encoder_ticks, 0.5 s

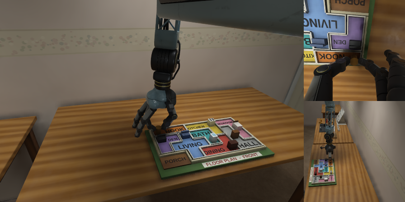R joints -4 70 5 113 36 -4 -119, 558 97 62, 0 5 -100, 2 100 5, 21, tips 0 -24 175, 30 95 176, 0 21 178, -30 95 176. Torso joints 789. Camera -4 286 491, 85 -24 -47, -27 -96 1
1999,2845,2109,3332,2461,2003,692,21,0,-24,175,30,95,176,0,21,178,-30,95,176,789

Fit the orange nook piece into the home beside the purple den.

1998,2846,2109,3332,2461,2003,693,41,0,-36,176,30,110,168,0,33,178,-30,110,168,789
